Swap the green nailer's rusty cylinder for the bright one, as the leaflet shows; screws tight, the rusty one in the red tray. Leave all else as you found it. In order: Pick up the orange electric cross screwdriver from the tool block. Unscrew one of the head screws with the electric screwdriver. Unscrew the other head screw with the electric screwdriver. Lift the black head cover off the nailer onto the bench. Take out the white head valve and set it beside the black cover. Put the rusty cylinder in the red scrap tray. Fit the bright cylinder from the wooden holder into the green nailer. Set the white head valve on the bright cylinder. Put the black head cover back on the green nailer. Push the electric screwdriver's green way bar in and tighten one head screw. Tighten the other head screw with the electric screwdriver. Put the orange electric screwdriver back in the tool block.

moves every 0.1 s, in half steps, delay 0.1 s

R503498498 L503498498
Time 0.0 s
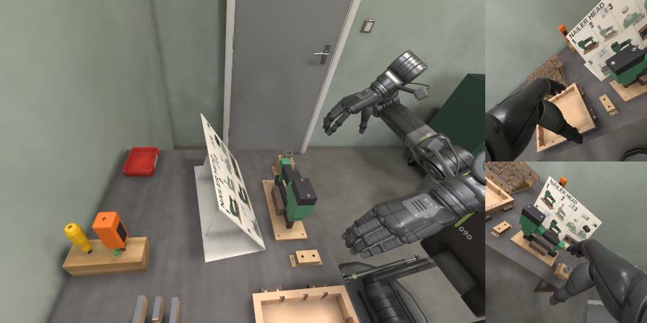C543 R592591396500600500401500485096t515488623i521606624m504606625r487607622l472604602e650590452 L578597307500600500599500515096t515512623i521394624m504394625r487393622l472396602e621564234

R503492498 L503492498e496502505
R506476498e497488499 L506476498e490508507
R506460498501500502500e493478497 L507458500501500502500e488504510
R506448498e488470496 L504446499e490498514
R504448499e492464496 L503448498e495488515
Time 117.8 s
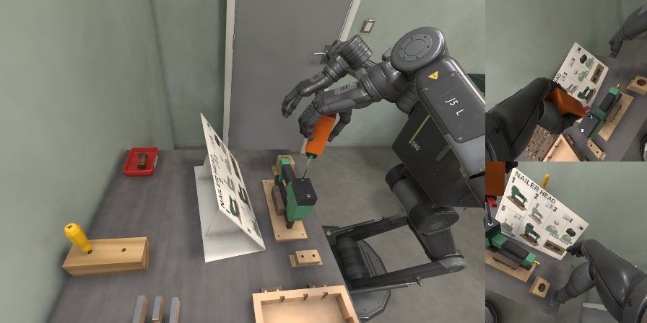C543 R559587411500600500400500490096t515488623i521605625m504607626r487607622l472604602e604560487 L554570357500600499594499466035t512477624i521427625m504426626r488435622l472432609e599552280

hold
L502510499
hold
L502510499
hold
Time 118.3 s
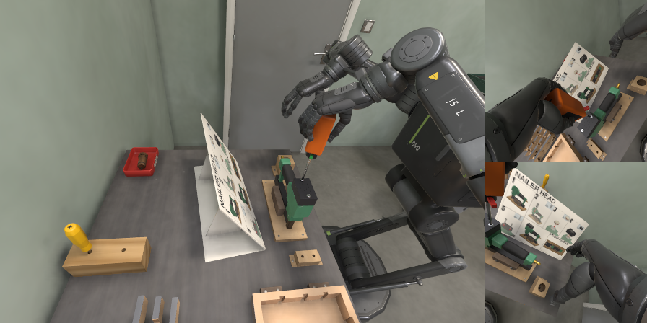C543 R559587411500600500400500490096t515488623i521605625m504607626r487607622l472604602e604560487 L554570357500600500594500466035t512477624i521427625m504426626r488435622l472432609e599552280

hold
hold
Lt495459483i501526492m501510497
L499510503t486459483i502527492m501505499
Lt483459483
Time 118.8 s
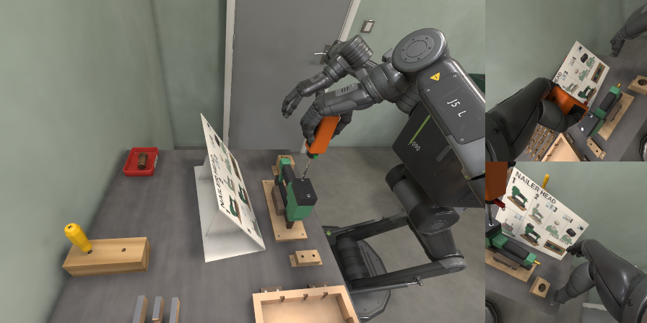C543 R559587410500600500400500490096t515488623i521605625m504607626r487607622l472604602e604560487 L554570357500600500595499468032t529477624i518427625m503433624r488435622l472432609e600552280

Lt482459482
L499512503
Lt482459482m502506498
hold
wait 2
L500506500501492497500
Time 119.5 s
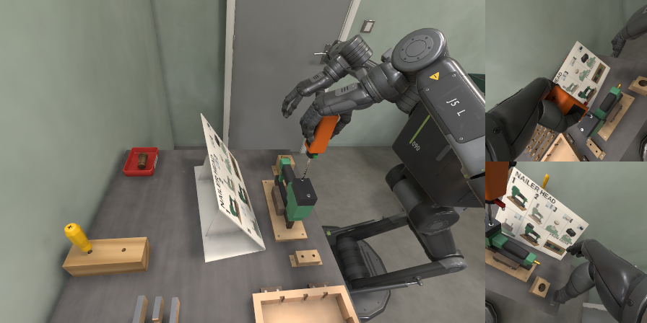C543 R559587410500600500400500490096t515488623i521605625m504607626r487607622l472604602e604560487 L554570357500600500595500469033t528477624i518426625m504432625r488435622l472432609e600552280

L500500500501476497500
L500500500500468500500
L501500502498466501500
L502500499500466500500t487460482m501510497
L502500499500466500500
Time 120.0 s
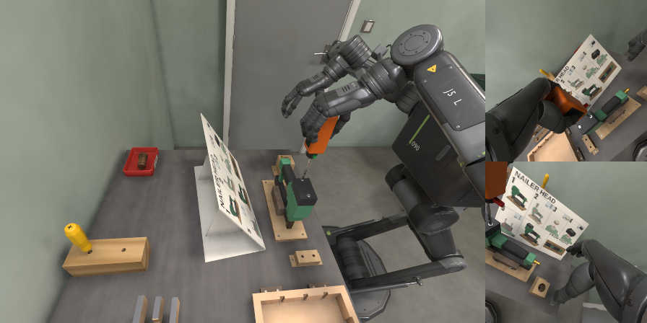C543 R559587411500600500400500490096t515488623i521605625m504607626r487607622l472604602e604560487 L554570357501600500600499492035t519477624i520426626m505428626r488435622l472432609e599549283

L501500497499470498500
L502498499499474498500t494461484i500527492m501514496e502474518
L503492498500484500500e510470508
L503486498500494500500e511474505
L504476499e507484503
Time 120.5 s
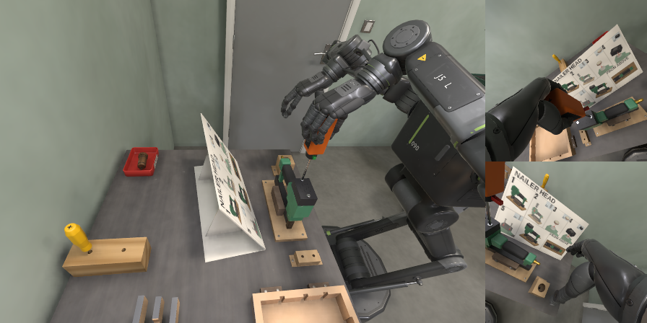C543 R559588411500600500400500490096t515488623i521605625m504607626r487607622l472604602e604560487 L553570357501600500598499519035t509476623i522427626m506425626r488435622l472432609e598543288

L506462498e508480504
L506444498501502502500t511460484m498516495e517466503
L504430499e521454510
L507446500e515466509
Le503492505
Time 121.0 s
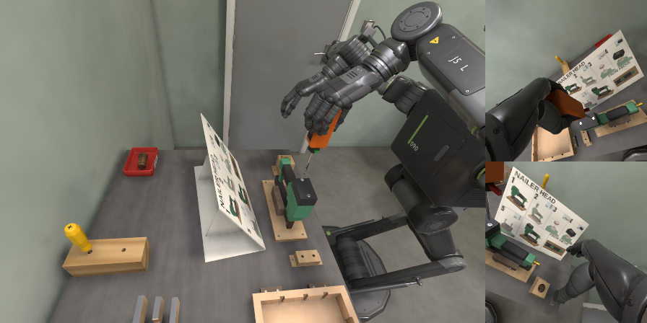C543 R559587410500600500400500490096t515488623i521605625m504607626r487607622l472604602e604560487 L554561357500600501598500520035t507476623i522427626m506425627r488435622l472432609e602536289

Lt509460483i498525492
hold
L502498499
Lt507460484
hold
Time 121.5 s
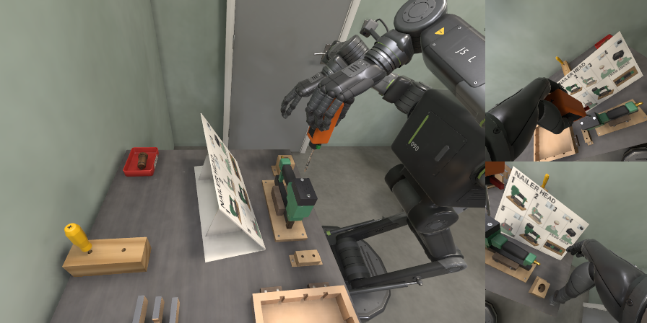C543 R559588410500600500400500490096t515488623i521605625m504607626r487607622l472604602e604560487 L553560357501600500598499519035t509477624i522427626m505426627r488435622l472432609e602535290

L506496498
L505496497
hold
Lt507461484
hold
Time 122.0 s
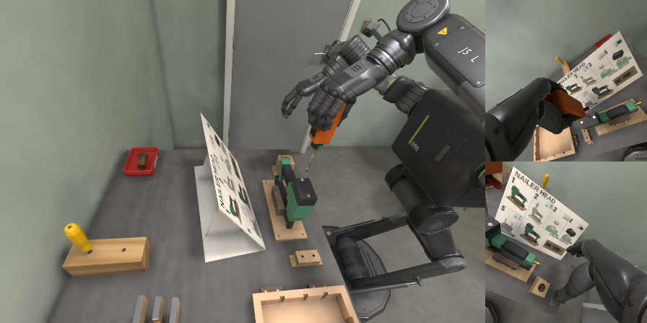C543 R559587411500600500400500490096t515488623i521605625m504607626r487607622l472604602e604560487 L554560357501600500598499519035t508476624i522427626m505425627r488435622l472432609e602535290

hold
hold
hold
hold
hold
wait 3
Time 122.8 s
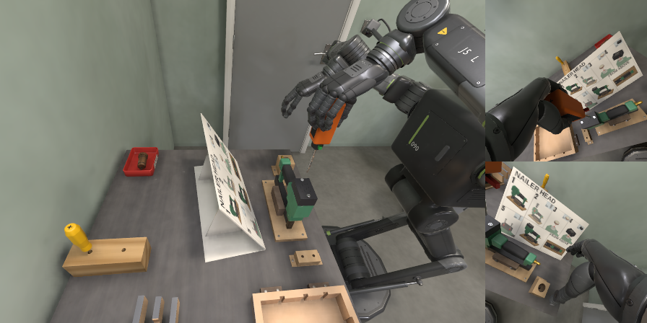C543 R559587411500600500400500490096t515488623i521605625m504607626r487607622l472604602e604560487 L554560357501600500598499519035t506476623i522427626m505425627r488435622l472432609e602535290

hold
B501501499
B508505493
B520513483
B532520472
B541526464
B547530459
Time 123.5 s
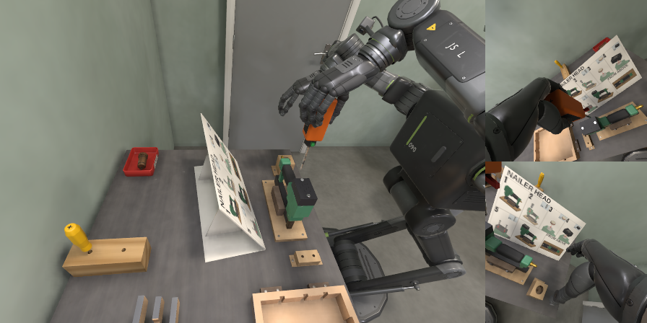C543 R554587412499600499400499495096t515488623i521605625m504607626r487607622l472604602e602560485 L547559359500600500599500515035t506476623i522427626m505425627r488435622l472432609e590535288

B550532456
B549531456
B545528460
B538523467
B527517476
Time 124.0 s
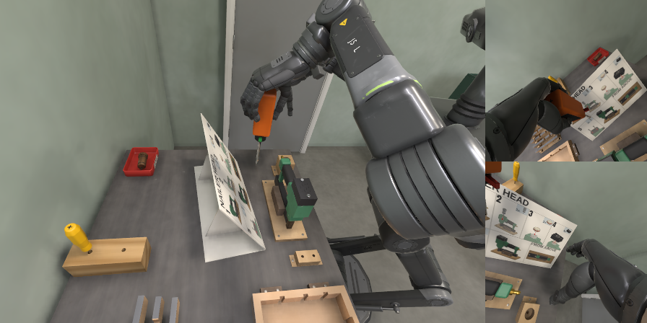C543 R531588414500600500401500512096t515488623i521605625m504607626r487607622l472604602e592560479 L514560363501600500600499498035t506476623i522427626m505425627r488435622l472432609e545535287

B515510486
hold
hold
hold
Lt508462485m500516495
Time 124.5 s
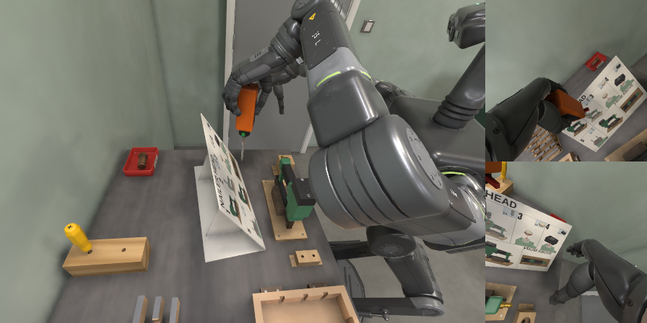C543 R528587416500600500401500515096t515488623i521605625m504607626r487607622l472604602e591560479 L510560365501600500600499494035t506476623i522427626m505425627r488435622l472432609e539534288

hold
L494500499
hold
hold
hold
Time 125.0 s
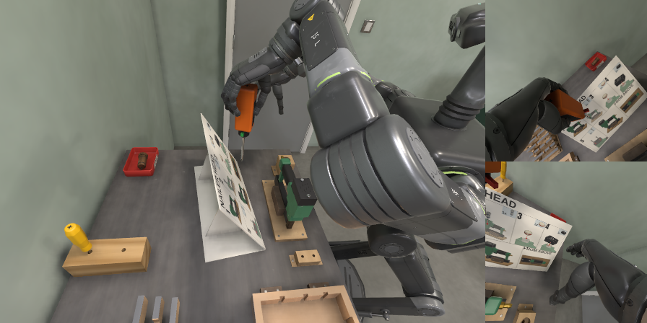C543 R527588416500600500401500515096t515488623i521605625m504607626r487607622l472604602e590560478 L509560365501600500600499494034t503476623i522428626m506424627r488435622l472432609e539535288

hold
hold
Lt512462485
hold
hold
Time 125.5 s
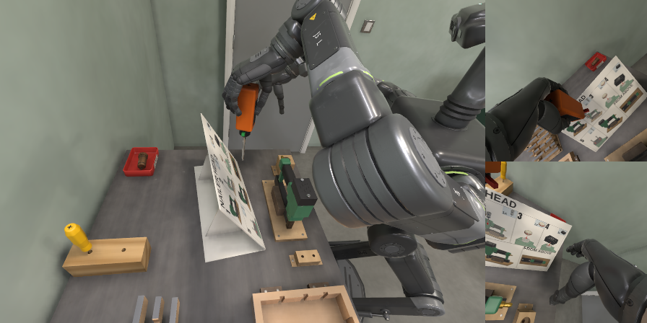C543 R527587416500600500401500515096t515488623i521605625m504607626r487607622l472604602e590560478 L509560365501600500600499494034t503476623i522428626m506424627r488435622l472432609e539535288

hold
hold
L480482484500498500500
L456466469
L432460454500496500500
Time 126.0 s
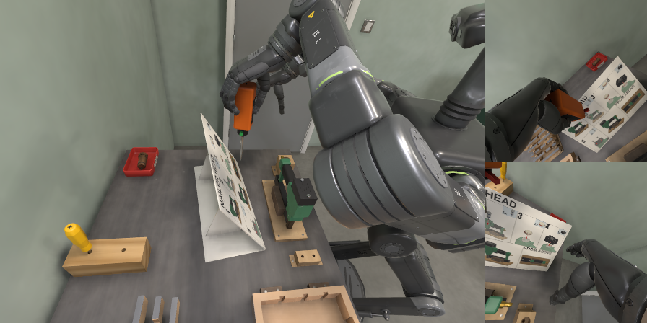C543 R527587416500600500401500515096t515488623i521605625m504607626r487607622l472604602e590560478 L506558364501600500600499495034t505476623i522428626m506424627r488435622l472432609e539535288

L420464447501494502500
L412476443501494502500
L410490439501494502500
L410512439501492502500e495518484
L412530443501492502500e493522486
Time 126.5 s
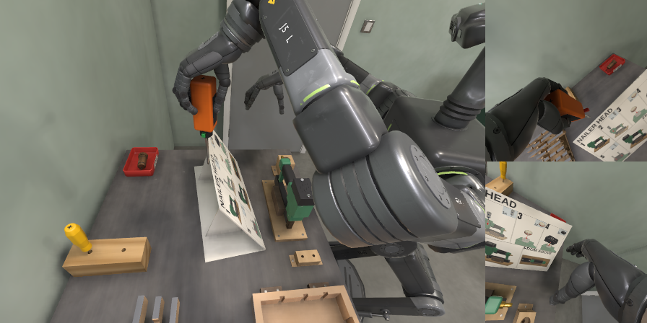C543 R527588416500600500401500515096t515488623i521605625m504607626r487607622l472604602e590560478 L481554348501600501600499501034t505476623i522428626m506424627r488435622l472432609e538538283

L420544447499492503500
L425556451499490503500
L429564453501490502500
L430568455501492502500
L432570454501494502500
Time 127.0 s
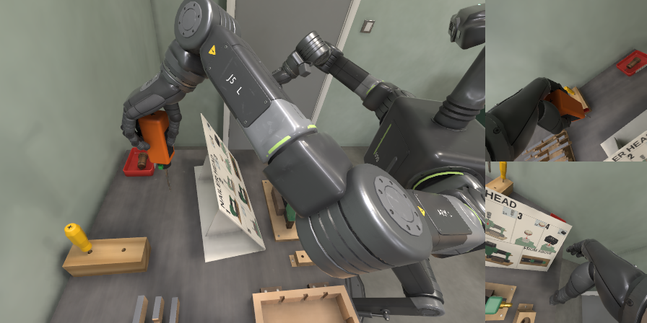C543 R527587416500600500401500515096t515488623i521605625m504607626r487607622l472604602e590560478 L461569335500600501600499508034t505476623i522428626m506424627r488435622l472432609e535547280

L433570456501494502500
L433568456501494502500e486532507
L431568457499494503500e487530513
L435566459499494503500t512462485i498525492
L437564462500494500500
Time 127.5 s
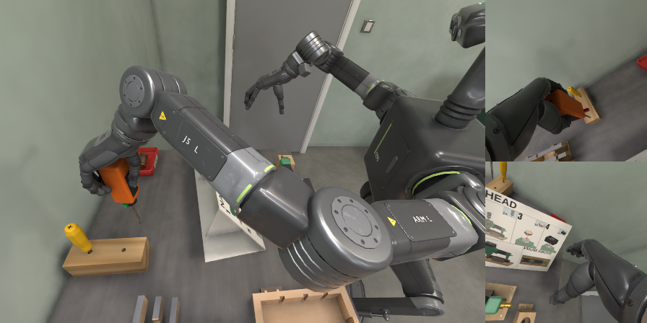C543 R527587416500600500401500515096t515488623i521605625m504607626r487607622l472604602e590560478 L444587324500600501599500513034t505476623i522428626m506424627r488435622l472432609e532555281

L445558467500494500500
L456552474499496503500
L476546485
L491538494
L502522499
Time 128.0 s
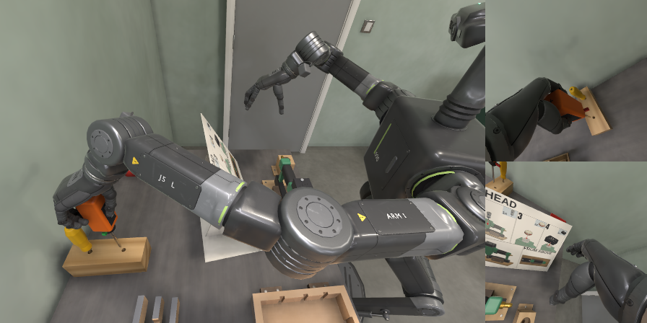C543 R527588416500600500401500515096t515488623i521605625m504607626r487607622l472604602e590560478 L432602317500600501599500517035t506476623i521427626m506425627r488435622l472432609e529563288

hold
hold
hold
hold
L501494502
L499494503
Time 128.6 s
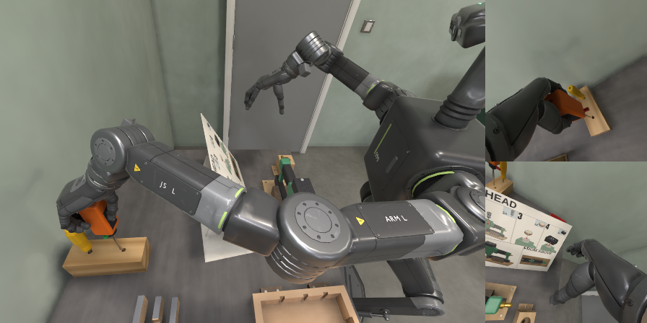C543 R527587416500600500401500515096t515488623i521605625m504607626r487607622l472604602e590560478 L432605317499600501599500517035t506476623i521427626m505425627r488435622l472432609e529565287

L501494504
hold
L503494501t509461484
hold
hold
